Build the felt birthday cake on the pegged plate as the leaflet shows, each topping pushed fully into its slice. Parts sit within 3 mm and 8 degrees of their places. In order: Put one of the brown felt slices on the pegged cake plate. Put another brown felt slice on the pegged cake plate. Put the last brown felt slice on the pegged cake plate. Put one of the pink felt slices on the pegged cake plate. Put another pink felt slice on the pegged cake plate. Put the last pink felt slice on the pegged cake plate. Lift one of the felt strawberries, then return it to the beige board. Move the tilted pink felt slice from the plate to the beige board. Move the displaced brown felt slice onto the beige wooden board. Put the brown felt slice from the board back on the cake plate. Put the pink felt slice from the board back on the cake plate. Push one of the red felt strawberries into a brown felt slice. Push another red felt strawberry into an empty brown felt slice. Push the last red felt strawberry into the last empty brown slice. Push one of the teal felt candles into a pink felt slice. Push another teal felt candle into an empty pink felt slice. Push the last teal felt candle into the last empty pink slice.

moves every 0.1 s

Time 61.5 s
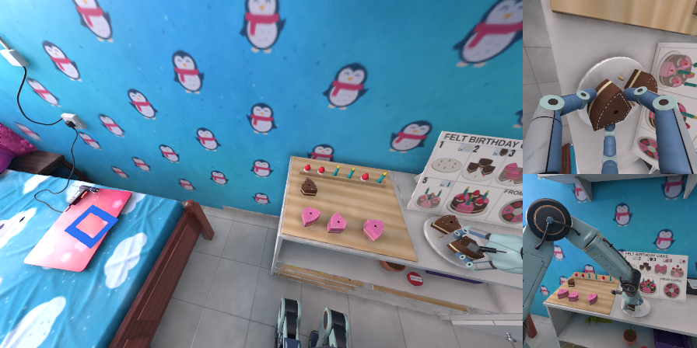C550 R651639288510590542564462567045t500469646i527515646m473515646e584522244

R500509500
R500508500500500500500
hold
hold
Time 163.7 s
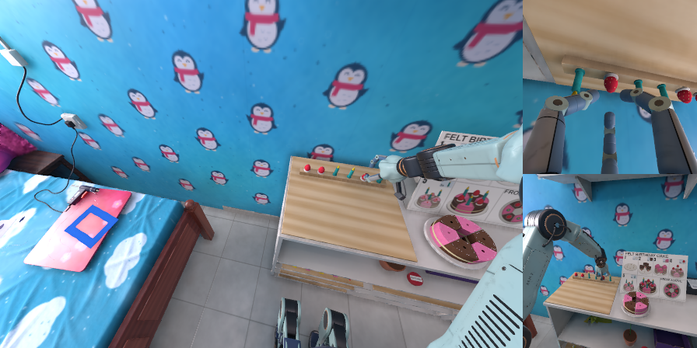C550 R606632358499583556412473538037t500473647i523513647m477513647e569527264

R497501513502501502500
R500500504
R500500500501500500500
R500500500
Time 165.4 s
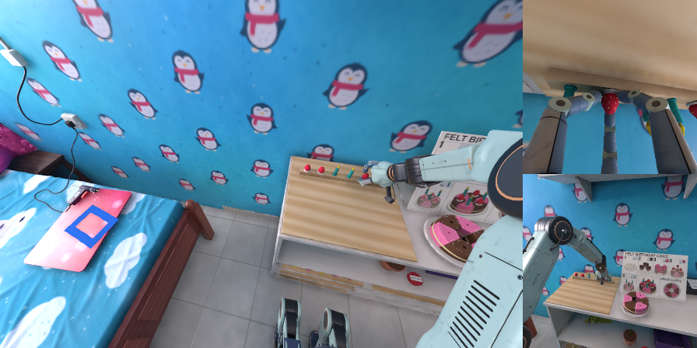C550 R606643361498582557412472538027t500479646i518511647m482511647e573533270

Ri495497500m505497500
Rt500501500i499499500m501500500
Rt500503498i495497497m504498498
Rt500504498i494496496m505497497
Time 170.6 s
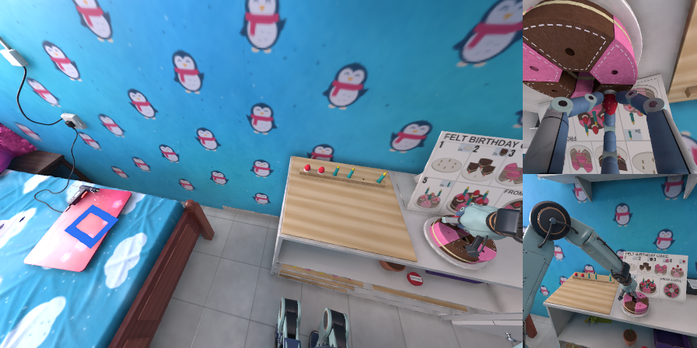C550 R656635308532584544457471586022t500481646i516509647m483510646e580523250

Rt500499500i501500500m499501500
Rt500497500i503501500m497502500
Rt500496500i504502500m497502500
hold
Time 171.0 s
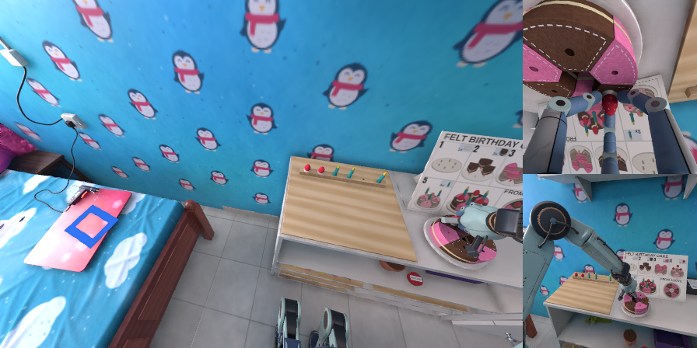C550 R656636308532584544457471586029t500477646i519511647m480511646e580523250

Rt500498500i504502500m498501500
Rt500498500
hold
Rm499501501
Rt500499501
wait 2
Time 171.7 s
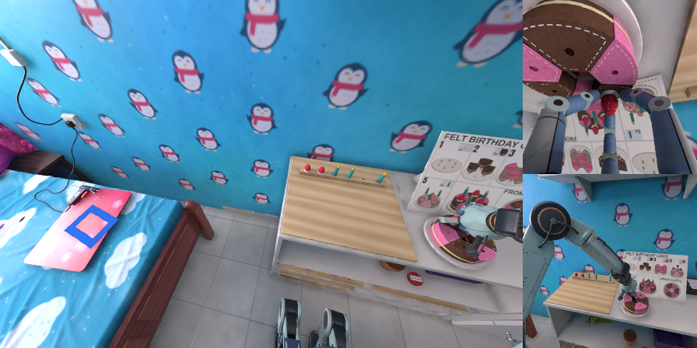C550 R656635308532584544457471586035t500475647i522512647m478513647e580523250

R500488500
R498474501t500498500i501501500m499501500
R491464505500498500500
R483462511499497500500
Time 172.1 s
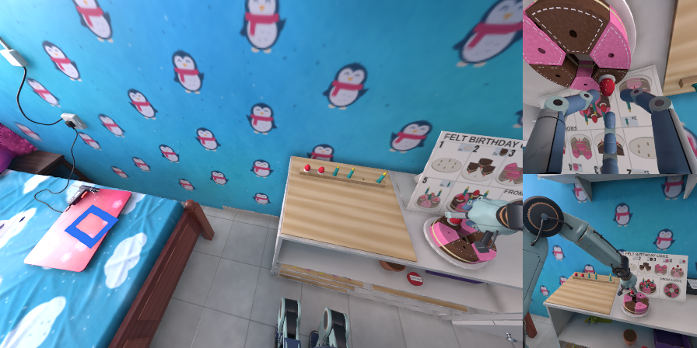C550 R654626309532584545456471585037t500473647i523513647m478513647e575519247

R471473519499495501500m499500500
R460488526499494501500
R456497529498493500500
R456500530498492500500
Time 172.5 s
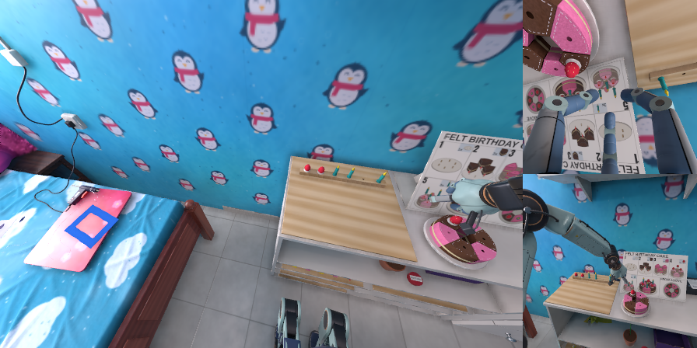C550 R639618320528585545449473582038t500473647i523513647m477513647e566516245

R455500530499492501500
R455500529499493501500
R455500529499493501500
R455500530499492501500
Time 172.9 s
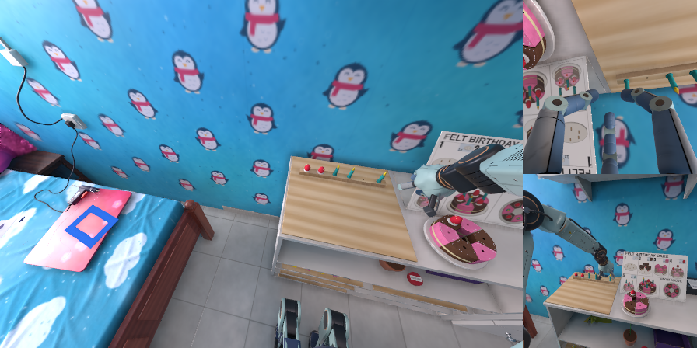C550 R619618333522586546440475576038t500473647i523513647m477513647e561515247

R455500529499492501500
R455500529499492501500
R455500530499492501500
R455500530500493501500
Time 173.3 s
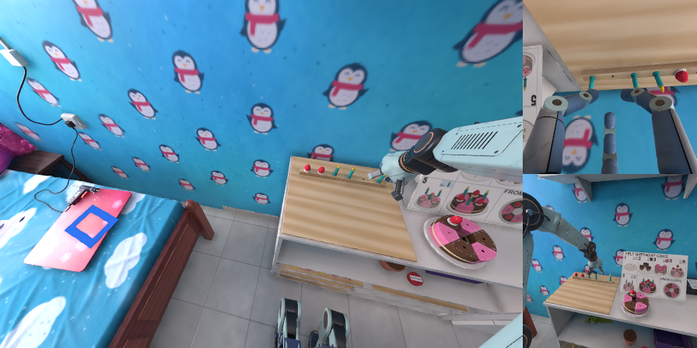C550 R599619346516587547432476569038t500473647i523513647m477513647e558516251

R455500530500493500500
R455502529500492500500
R456508529500492501500
R457513528500493501500
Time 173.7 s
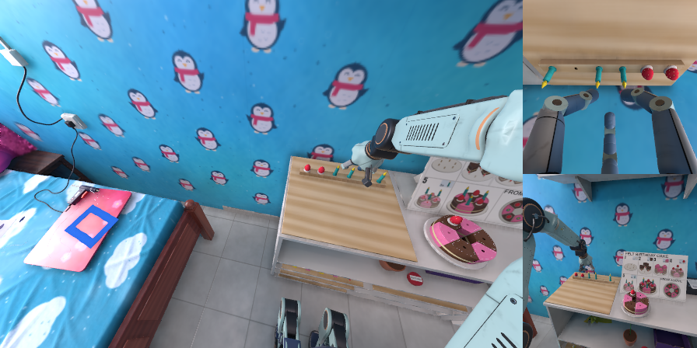C550 R580620359511587548425476561038t500473647i523513647m477513647e555519257

R459520527500493501500
R464525524500493500500
R473523518500495500500
R482517511501497501500
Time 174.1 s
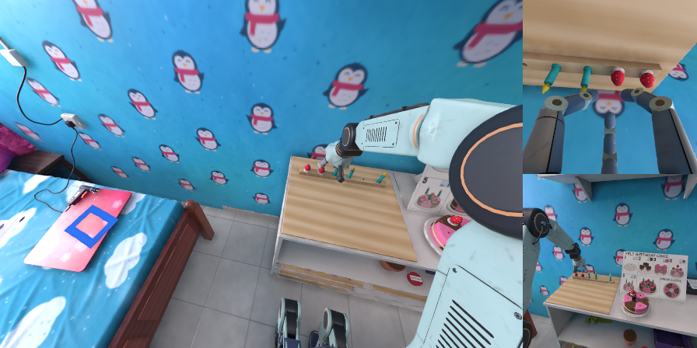C550 R564630370507588548419477554038t500473647i523513647m477513647e553526267

R491509505
hold
hold
hold
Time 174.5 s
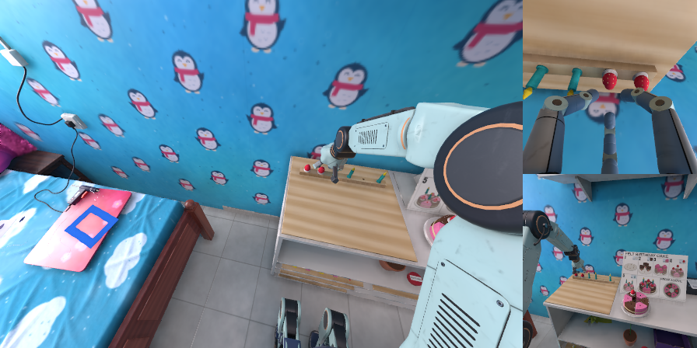C550 R562632371505587549419475553038t500473647i523513647m477513647e552527269

hold
R500510500
R501519501499499500500
R501520501
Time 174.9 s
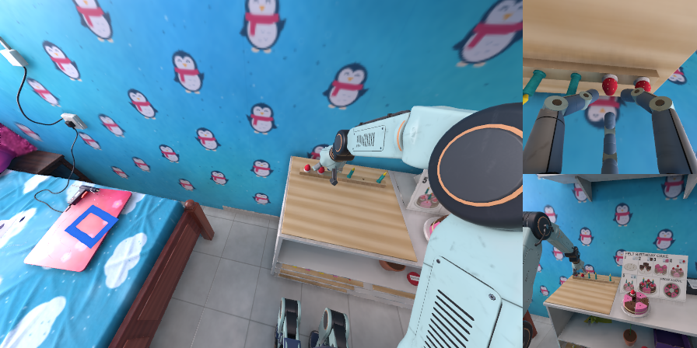C550 R562636371505588548419476553038t500473647i523513647m477513647e553529271

R500517500t500504500i497498500m503498500
R500513499t500504499i495498498m505497498
R500510500t500503500i497499500m503498500
R500506500t500503499i496498499m505498499
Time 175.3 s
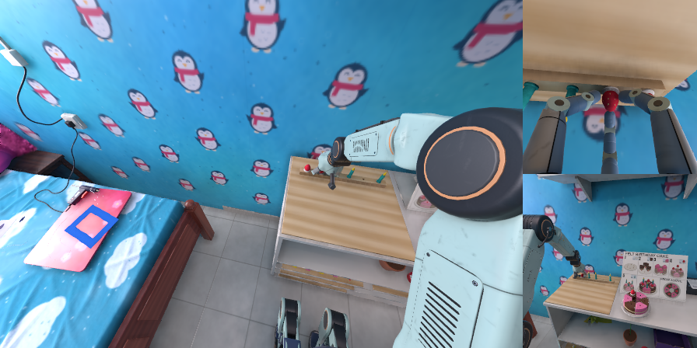C550 R562642371505588548418476553031t500476646i520512646m480511646e553531274

Rt500499500i501501500m499500500
Rt500500501i500500501m499501500
Rt500505501i497498501m503498501
Rt500510500i492495500m503498500
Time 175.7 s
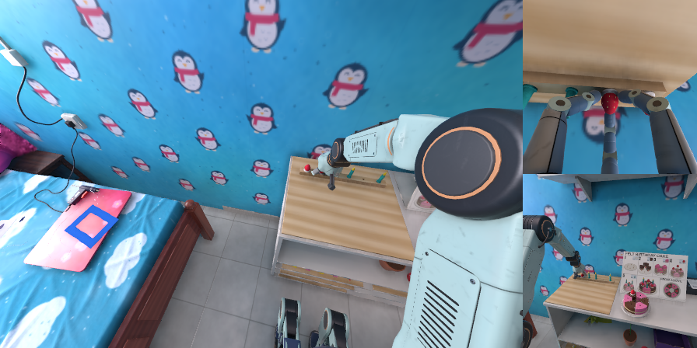C550 R562643371505588548418476553030t500477647i520512647m480511646e553532274

Rt500506500i495497500m504498500
Rt500502499i498499499m502499499
Rt500505497i494496496m506496497
Rt500506497i493495496m507496497
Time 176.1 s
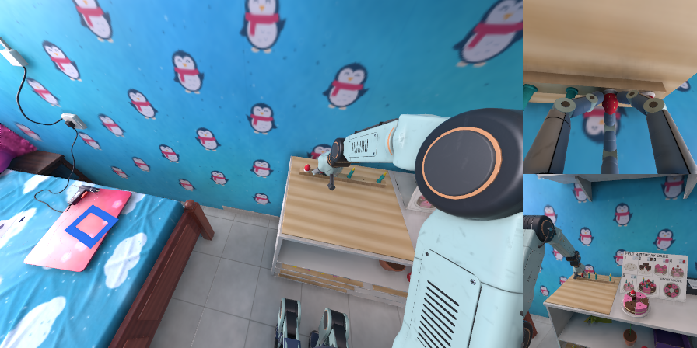C550 R562642371505588548418476553023t500481647i517510647m483510647e553531274

hold
Rt500504498i496497498m504498498
hold
hold
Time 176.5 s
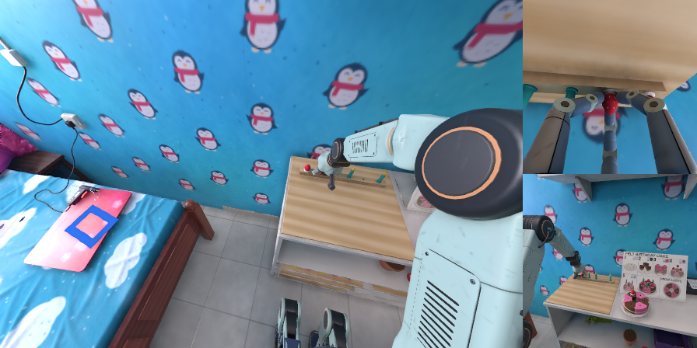C550 R562642371505588548418476553022t500482647i517510647m484510646e553532274

R500488500
R503476497
R515473486500503500500
R528477474499506500500
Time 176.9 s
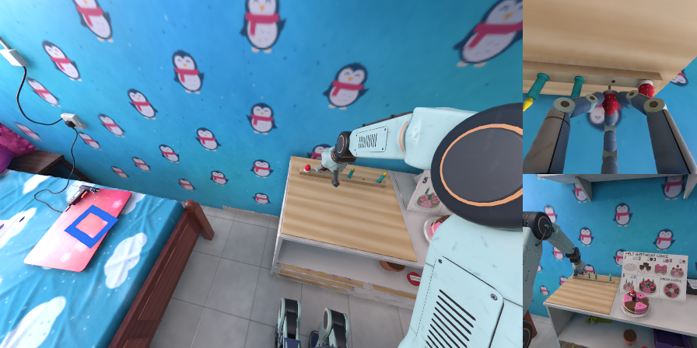C550 R563636370505588548419476553022t500482646i517510647m484510646e553527269

R536482467498507500500
R538485466499508500500
R539488466499508500500i494497498m504497499
R540490464498508500500t500505498i494497497m505496498
